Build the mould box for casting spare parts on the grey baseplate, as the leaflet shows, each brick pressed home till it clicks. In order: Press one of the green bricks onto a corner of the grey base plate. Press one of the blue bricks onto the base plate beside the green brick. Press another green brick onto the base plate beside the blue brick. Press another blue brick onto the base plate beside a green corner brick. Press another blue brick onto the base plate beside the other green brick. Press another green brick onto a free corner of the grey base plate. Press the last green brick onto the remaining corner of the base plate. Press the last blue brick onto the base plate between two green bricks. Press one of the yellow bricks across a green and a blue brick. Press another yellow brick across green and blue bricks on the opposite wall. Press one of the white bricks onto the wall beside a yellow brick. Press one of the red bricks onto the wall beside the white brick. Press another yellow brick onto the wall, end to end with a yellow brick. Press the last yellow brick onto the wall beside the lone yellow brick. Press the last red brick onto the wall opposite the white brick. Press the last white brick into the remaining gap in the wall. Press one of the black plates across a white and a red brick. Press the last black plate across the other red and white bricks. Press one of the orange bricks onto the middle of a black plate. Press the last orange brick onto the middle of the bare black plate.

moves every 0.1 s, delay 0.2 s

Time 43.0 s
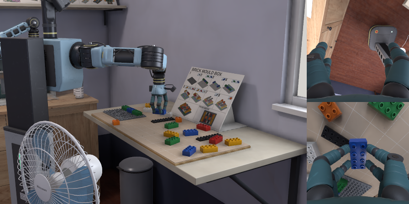C512 R504608689500600499465499406025t519480630i519521631m481521631r481480631e503535617 L329554766500600500583500445112t519566631i519434631m481434631r481566631e274533724

R441499556501472501500e496482573
R440499556501472501500
R440499556501472501500
R440500557500472501500
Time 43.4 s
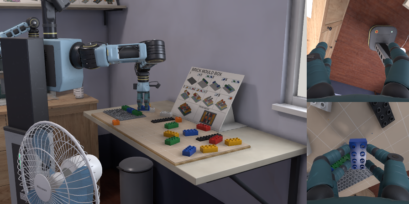C512 R484608709500600499497499400025t519480630i519521631m481521631r481480631e503529642 L329554766500600500583500445112t519566631i519434631m481434631r481566631e274533724

R440501557500472501500
R442503554501473501500
R446504549501475501500
R457506538502480501500
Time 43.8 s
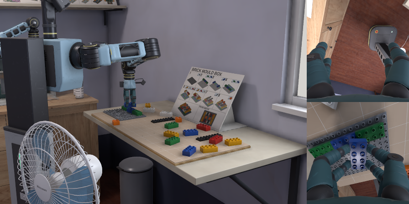C512 R464609729500600497530497405025t519480630i519521631m481521631r481480631e494531666 L329554766500600500583500445112t519566631i519434631m481434631r481566631e274533724

R470508527502485501500
R483506514
R493503506501496500500
R498501501
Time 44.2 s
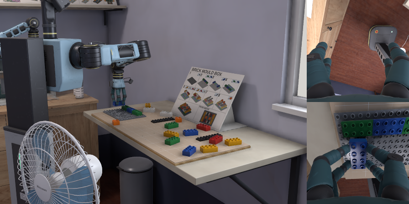C512 R450611742500600498551498414025t519480630i519521631m481521631r481480631e485534678 L328554766500600500583500445112t519566631i519434631m481434631r481566631e274533724

hold
R500500499501500500500
Rt500524489m500463478
hold
R501501499
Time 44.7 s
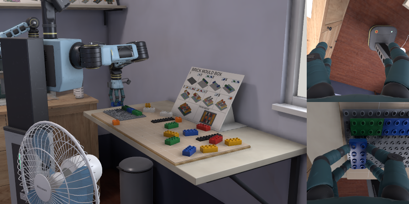C512 R449611743500600499553499415025t519480630i519521631m481521631r481480631e484534679 L328554766500600500583500445112t519566631i519434631m481434631r481566631e274533724

R500505498e497498503
R500509498500501499500e497501503
R500511499
R501511499
R501510499
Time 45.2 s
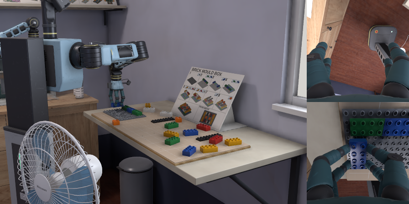C512 R449613743501600499552498415025t519480630i519521631m481521631r481480631e483534679 L328554766500600500583500445112t519566631i519434631m481434631r481566631e274533724

R501509499
R501507499
R501507499
R500508499
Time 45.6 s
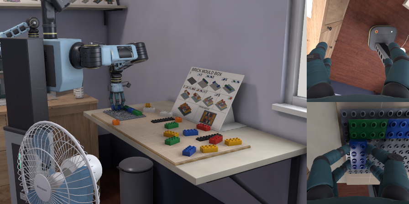C512 R449617743501600498552498415025t519480630i519521631m481521631r481480631e483536680 L328554766500600500583500445112t519566631i519434631m481434631r481566631e274533724

R500511499
R500515499
R501517499m500464480
hold
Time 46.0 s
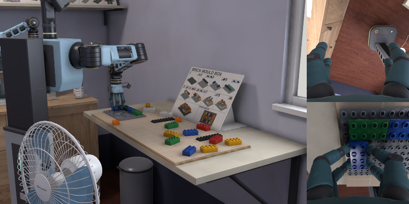C512 R449618743501600499552499415024t519481630i519521631m481521630r481481631e482537680 L328554765500600500583500445112t519566631i519434631m481434631r481566631e275533724

hold
hold
R501509498500500501500
R501502498
R501501498
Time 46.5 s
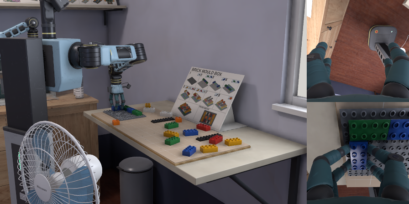C512 R449618743501600499552499415024t519481629i519522631m481522630r481481630e482537680 L328554765500600500583500445112t519566631i519434631m481434631r481566631e275533724

R502502498500499501500
hold
R503503498
R502507498
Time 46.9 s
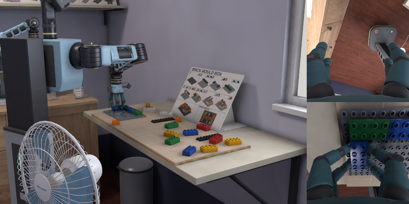C512 R449618743500600499552499415024t519481629i519522631m481522630r481481630e483537680 L328554766500600500583500445112t519566631i519434631m481434631r481566631e275533724

R502510498
R501514498
R501517498
R500517498
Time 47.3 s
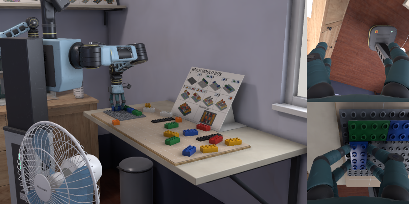C512 R450618743500600499552499415024t519481629i519522631m481522630r481481630e483537679 L328554766500600500583500445112t519566631i519434631m481434631r481566631e275533724

hold
hold
hold
R501507498t500518493i500469486m500471488r500528487
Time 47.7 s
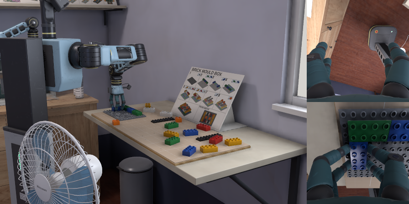C512 R450619743501600500552499415024t519481629i519522631m481522630r481481630e483538680 L328554765500600500583500445112t519566631i519434631m481434631r481566631e275533724

R501502498t500506498i500489497m500490497r500510497
R501501498t500499500i500501500m500501500r500499500
R501499498t500497500i500503500m500503500r500497500
R502491497t500495500i500505500m500505500r500495500
R505480494t500487501i500512500m500512500r500486500
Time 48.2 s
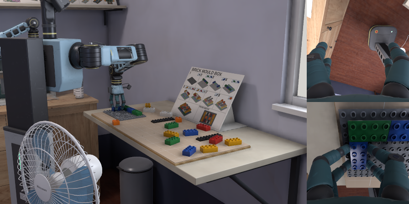C512 R450619743500600499552499415028t519479630i519524631m481524630r481479631e483538679 L328554766500600500583500445112t519566631i519434631m481434631r481566631e275533724

R516472482500498500500t500488501m500511501
R529471468500496500500i500507500m500506501r500491500
R542477454500495500500t500497501
R550484445500494501500e536487442
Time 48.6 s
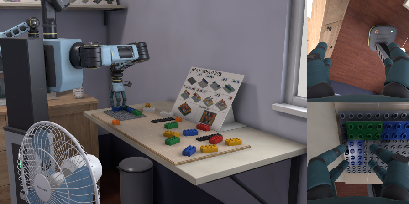C512 R453613740500600499554499416050t519467631i519533631m481533631r481468631e489533674 L328554766500600500583500445112t519566631i519434631m481434631r481566631e274533724

R553492440500494501500e533489434
R552496437499494500500
R550499435499494500500
R549500434498494500500
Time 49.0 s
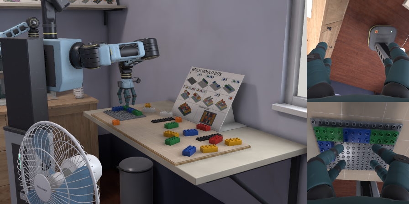C512 R469607722500600501559501419052t519466631i519534631m481534631r481466631e500529651 L329554766500600500583500445112t519566631i519434631m481434631r481566631e274533724

R548500433499494500500
R547501432499494500500
R545501430499494500500
R543501429499494500500
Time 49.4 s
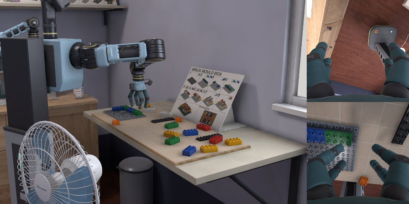C512 R486607700500600501565501424052t519466631i519534631m481534631r481466631e504531624 L328554766500600500583500445112t519566631i519434631m481434631r481566631e274533724

R541500429498494500500
R540500428498494499500
R539500427499494499500
R537501426499494500500e459519444
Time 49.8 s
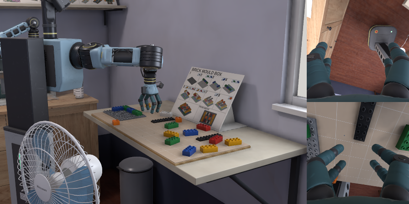C512 R501607676499600501570501429052t519466631i519534631m481534631r481466631e496537598 L329554766500600500583500445112t519566631i519434631m481434631r481566631e275533724

R535501425499494500500e456519450
R533501425499494500500e457517459
R531501424499494499500e459513467
R530501423498494499500e462508472
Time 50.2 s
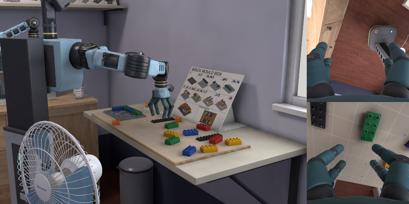C512 R514607651499600501575501434052t519466631i519534631m481534631r481466631e481543579 L329554766500600500583500445112t519566631i519434631m481434631r481566631e275533724

R528500421498494499500e465504477
R527500421498494500500e470502482
R525500421499494500500e474502486
R523500420499494500500e478501489
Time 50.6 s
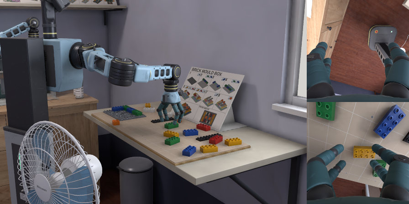C512 R524607625500600501580501440052t519466631i519534631m481534631r481466631e468545571 L329554766500600500583500445112t519566631i519434631m481434631r481566631e275533724

R521500420499494499500e481500491
R519501420499494499500e487499494
R516503424499494500500e491498496
R514504430499495500500e498499499
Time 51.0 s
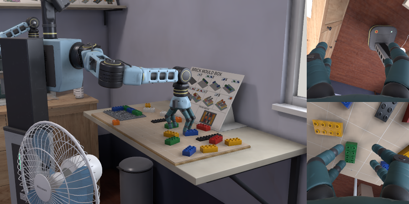C512 R532607598500600501584501446052t519466631i519534631m481534631r481466631e462546568 L329554766500600500583500445112t519566631i519434631m481434631r481566631e275533724

R510506444498496500500
R506508460498497499500
R503506477
hold
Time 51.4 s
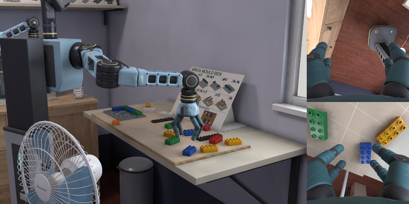C512 R536609576499600501587501451052t519466631i519534631m481534631r481466631e461546567 L329553765500600500583500445112t519566631i519434631m481434631r481566631e275533724

hold
hold
R500500500500500500500
hold
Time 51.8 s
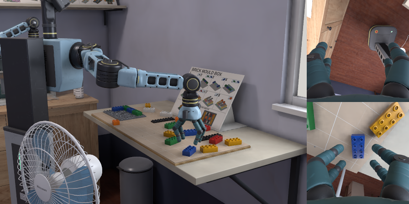C512 R537610572500600500587500452052t519466631i519534631m481534631r481466631e461545567 L329554766500600500583500445112t519566631i519434631m481434631r481566631e275533724

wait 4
R500499501
hold
hold
hold
R499509501t500505500i500495500m500495500r500505501
R499518500
